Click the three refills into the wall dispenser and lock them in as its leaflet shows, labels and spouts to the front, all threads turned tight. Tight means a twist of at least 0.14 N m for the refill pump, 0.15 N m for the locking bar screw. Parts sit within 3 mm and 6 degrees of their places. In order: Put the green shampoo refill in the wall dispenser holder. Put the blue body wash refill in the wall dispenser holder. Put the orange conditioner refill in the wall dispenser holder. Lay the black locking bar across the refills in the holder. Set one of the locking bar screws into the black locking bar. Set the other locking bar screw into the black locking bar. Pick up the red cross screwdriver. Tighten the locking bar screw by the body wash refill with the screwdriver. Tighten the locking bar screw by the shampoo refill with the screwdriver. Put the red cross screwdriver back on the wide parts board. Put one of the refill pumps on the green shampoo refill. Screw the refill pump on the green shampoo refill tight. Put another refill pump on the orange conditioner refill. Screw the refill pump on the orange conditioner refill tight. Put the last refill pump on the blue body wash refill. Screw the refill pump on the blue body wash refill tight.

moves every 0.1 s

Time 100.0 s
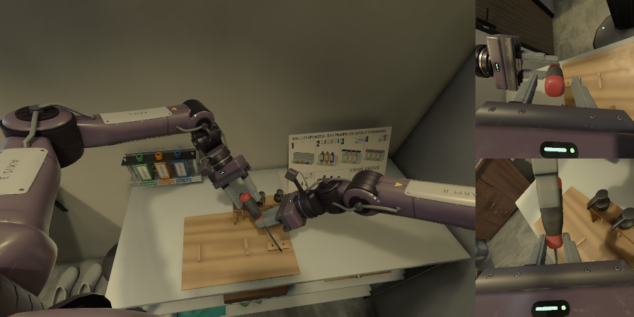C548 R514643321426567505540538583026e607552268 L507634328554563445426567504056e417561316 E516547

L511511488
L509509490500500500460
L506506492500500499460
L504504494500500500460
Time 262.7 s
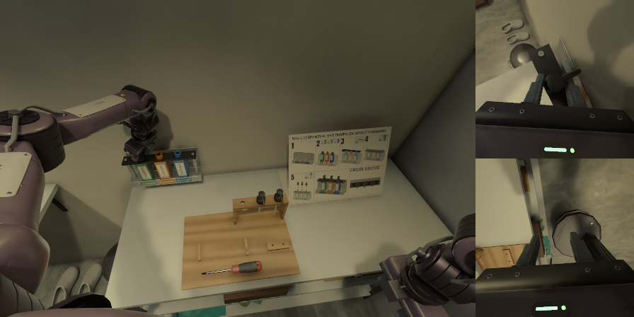C547 R584647273505600501510500401050e628552223 L404649391457588518539500592032e410560313 E516547

hold
hold
hold
L500499499500518500500
L500499500500536500500
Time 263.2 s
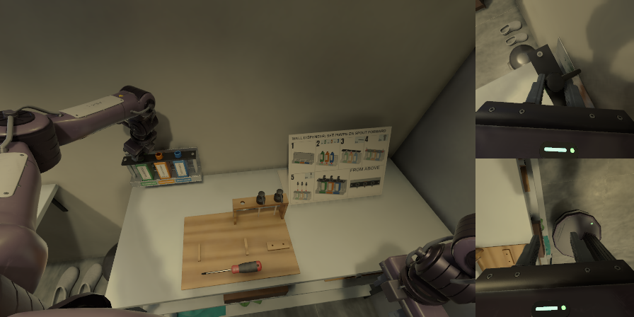C548 R583647273504600501510500401050e627552222 L404649391459588523549500587031e405559311 E516547

L500499500500547500500
L501499500500554500500e461489467
L501499499500556500500
L502500499500556500500
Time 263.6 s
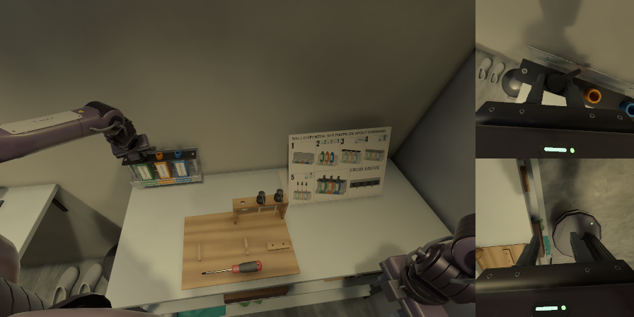C547 R584647273505600501510500401050e628552223 L405649392487588545596500528031e389555297 E516547

L502500499500557500500
L502500498500556500500
L502500498500553500500
L502499498500548500500
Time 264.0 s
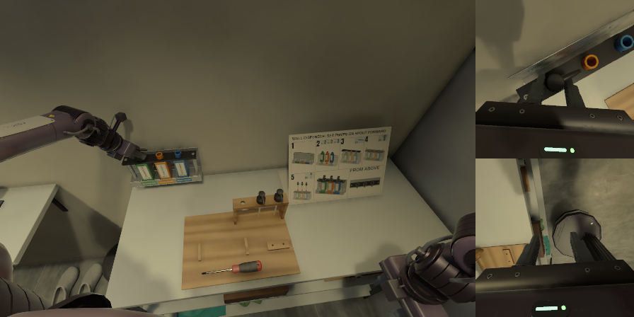C547 R584647274505600501510500401050e628552223 L405649392526588540585499447031e387555295 E516547

L502499498500535500500
L501499498501520501500
L501499498501510501500
L501499498500504500515
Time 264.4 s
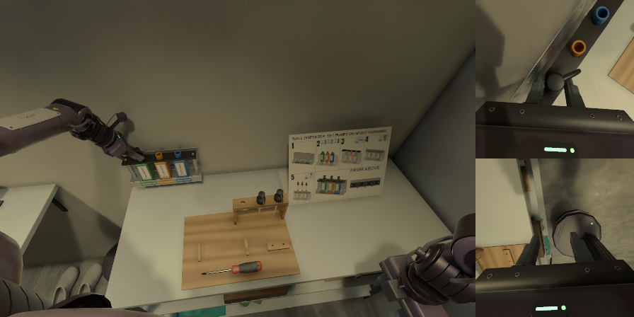C548 R584647273505600501510500401050e628552223 L406649391538588528560500420031e392555301 E516547

hold
hold
hold
hold
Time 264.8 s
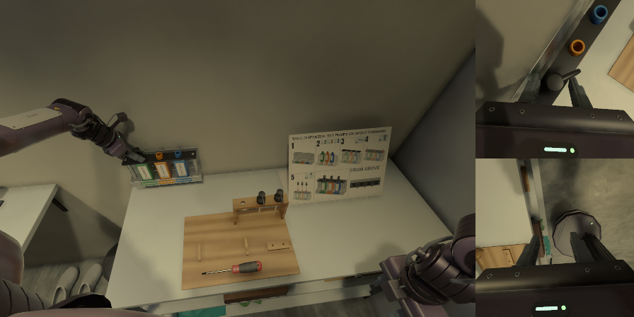C547 R584647273505600501510500401050e628552223 L406649391538588527559500419046e393555301 E516547

hold
L499497498
L495487495
L491476491500499500500e492485492
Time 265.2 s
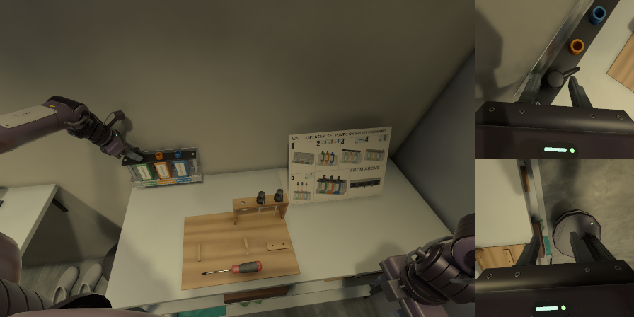C548 R584647273505600501510500401050e628552223 L404646390538588528559500419046e391554300 E516547

L490471488500492500500e483485483
L492472487500482500500
L499481487500466501500
L506489490500451501500
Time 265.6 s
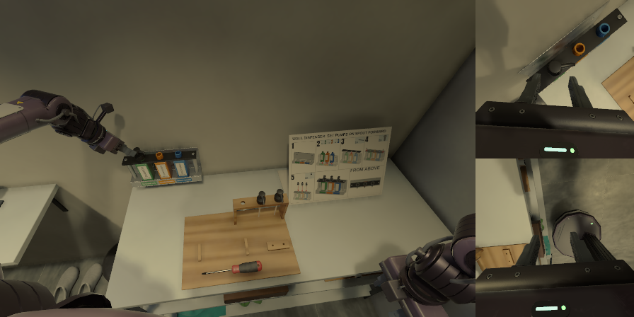C547 R584647273505600501510500401050e628552223 L402636386524588540586500449046e382550288 E516547

L510494494500446500500
L513497497500446500500
L513499501500447500500
L511500503500448500500
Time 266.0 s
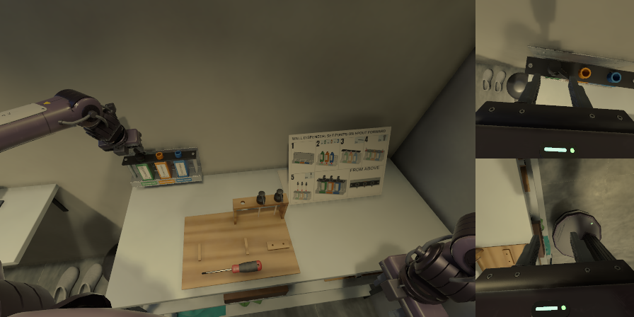C547 R584647274505600501510500401050e628552224 L407636385487589545596500528046e382551288 E516547

L509502504500448500500e538496549
L507503506500447501500e552499554
L502509508500453501500e556505549
L496520508500464500500
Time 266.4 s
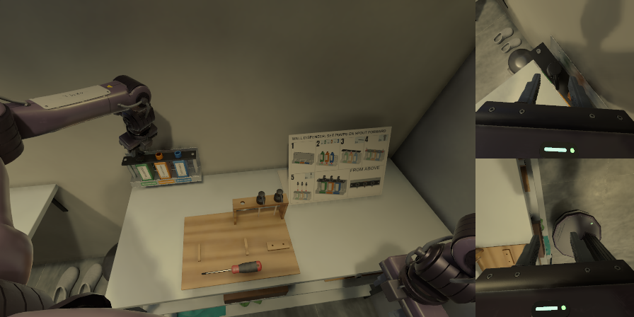C547 R584647273504600501510500401050e627552223 L408639388460588525553500585046e400550308 E516547

L490523506500477500500
L488522503500489500481
L489517502
L493510501
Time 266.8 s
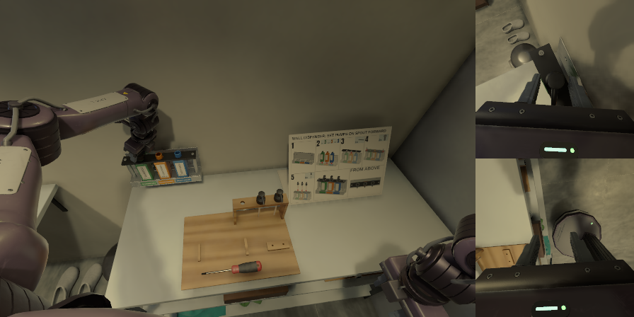C548 R584647273505600501510500401050e628552222 L404648391457588518539500592046e410556314 E516547

L498504499
hold
hold
hold
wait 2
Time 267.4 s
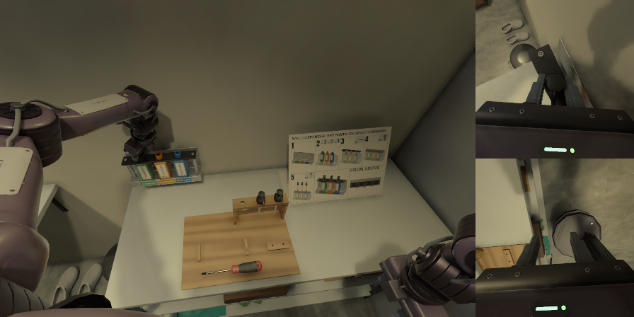C547 R584647273505600501510500401050e628552223 L404649391457588519540500592031e411557314 E516547

L501499499500517500500
L501500500500535500500
L501500500500546500500
L501500499500552500500
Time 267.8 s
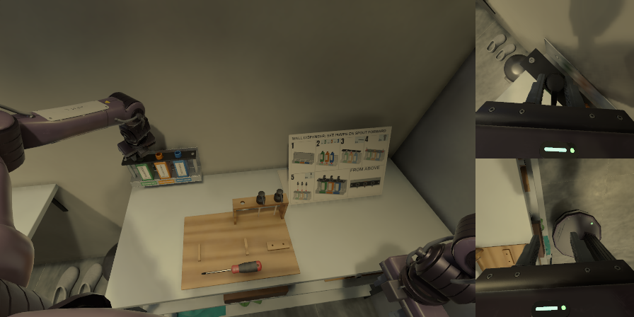C547 R584647273504600501510500401050e628552223 L404649392469588536576500566031e397554306 E516547

L502500499500554500500
L502500499499555500500e478495477
L503500498499556500500
L502500498500555500500
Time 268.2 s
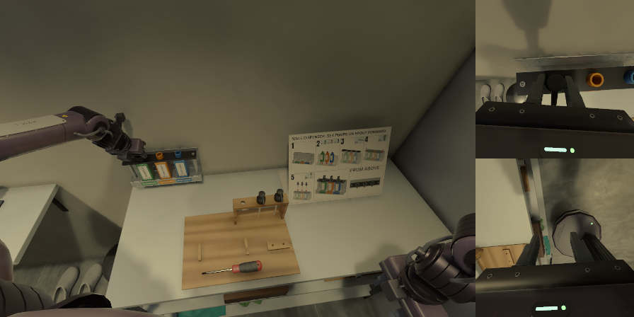C547 R584647274505600501510500401050e628552223 L405649392506588547599500487031e386552295 E516547

L502500498500551500500
L502500497500546500500
L501500497500533501500e515507517
L501499498500519501500
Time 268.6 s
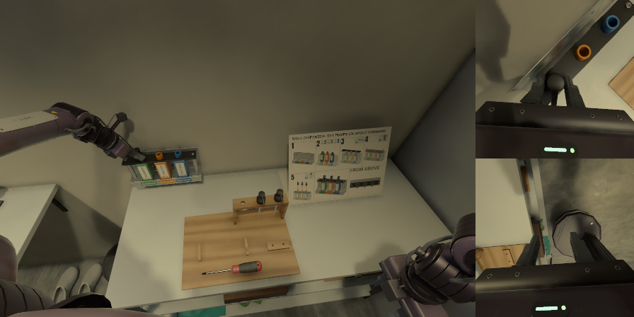C547 R584647273505600501510500401050e628552223 L406649391534588533570500428031e390553298 E516547

L501499498500510500500
L501500498500504500515
hold
hold
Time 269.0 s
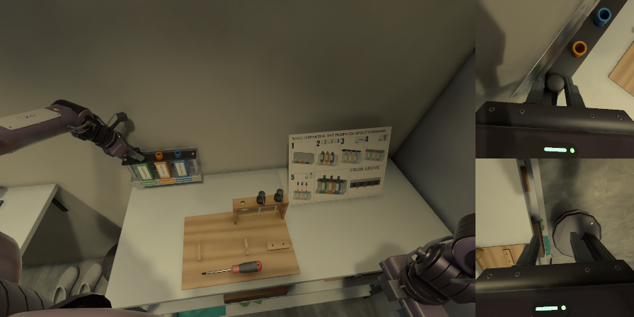C547 R584647273505600501510500401050e628552223 L406649391537588529563500422031e392554300 E516547

hold
hold
hold
L499496498
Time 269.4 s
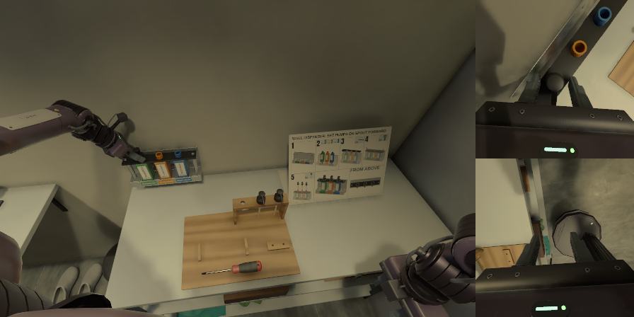C547 R584647273505600501510500401050e628552223 L406650391537588529563499422046e392554300 E516547

L495486494
L491476491500499500500
L491471488500492500500
L493472487500482500500
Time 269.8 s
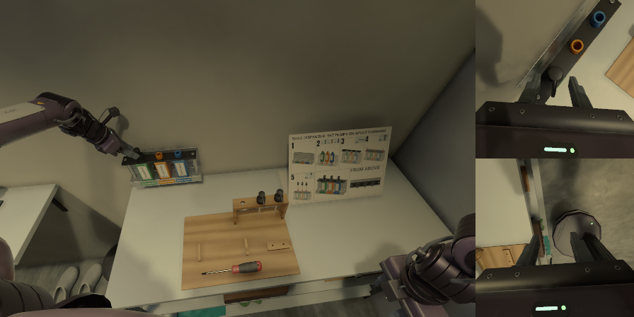C548 R584647273505600501510500401050e628552222 L402641388535588531567500425046e386550294 E516547

L499481488500466500500
L506490490500453501500
L510495494500448501500
L512497497500447500500
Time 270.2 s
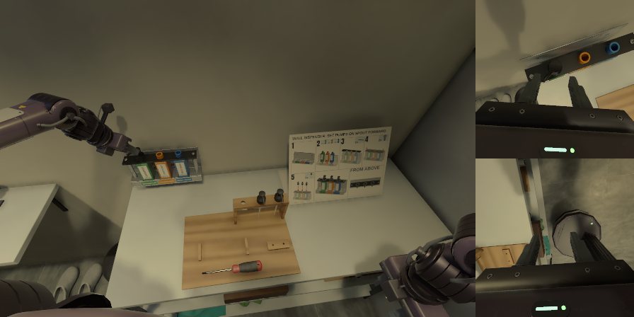C547 R584646274505600501510500401050e628552224 L404636385509588546598500480046e380551284 E516547

L513499501500447500500
L511500502500447500500
L509501505500446500500e542496550
L506504507500446501500e555500555
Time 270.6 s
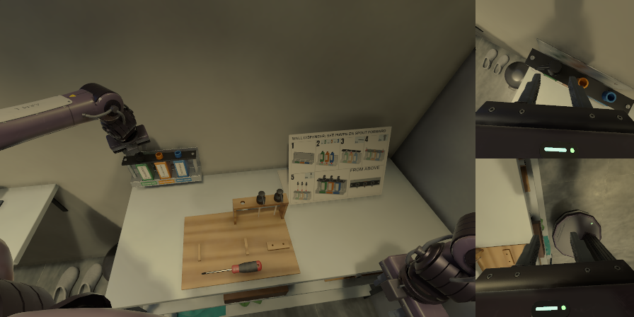C547 R584647274505600501510500401050e628552223 L408636386474589538582500557046e390550299 E516547

L500511509500454501500e556507548
L495522508500467500500
L489524505500480500500
L488521503501491500481
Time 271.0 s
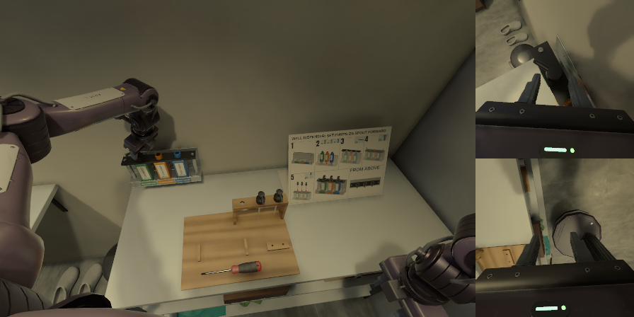C548 R583647273504600501510500401050e627552222 L406644390457588519542500591046e408555313 E516547

L491515501
L495508500500500500500
L498503500
hold
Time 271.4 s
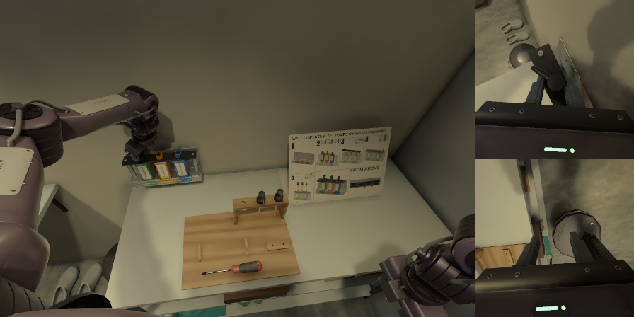C547 R584647273505600501510500401050e628552223 L404649391457588519539500592031e411557314 E516547

hold
hold
hold
hold
L500500499500518500500
